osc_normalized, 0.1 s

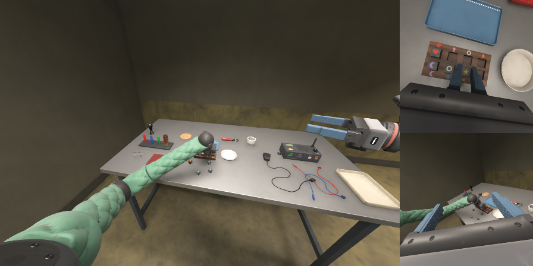R 595 -160 444, 38 92 -7, 92 -38 -7, 110. L 846 233 40, 53 9 -85, 17 -99 0, 19. Camera 147 31 615, 81 30 -50, 35 -94 0

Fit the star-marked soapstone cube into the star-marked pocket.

[0.000, 0.000, 0.000, 0.000, 0.000, 0.000, -1.00, 0.004, 0.000, -0.012, 0.000, 0.000, 0.000, 0.82]
